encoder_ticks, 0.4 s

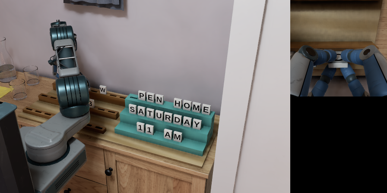R joints 5 -47 54 56 0 70 -4, 611 325 93, 0 0 -100, 70 71 0, 18, tips 0 -18 158, 19 0 158, 0 18 158, -20 0 157. Torso joints 582. Base. Camera -654 -722 917, 78 36 -51, 42 -91 -1
2107,1518,2660,2691,2047,2842,2003,18,0,-18,158,19,0,158,0,18,158,-20,0,157,582,0,0,2048

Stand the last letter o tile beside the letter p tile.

2105,1521,2651,2688,2047,2854,2003,0,0,-10,154,6,0,151,0,4,151,-8,0,151,582,0,0,2048
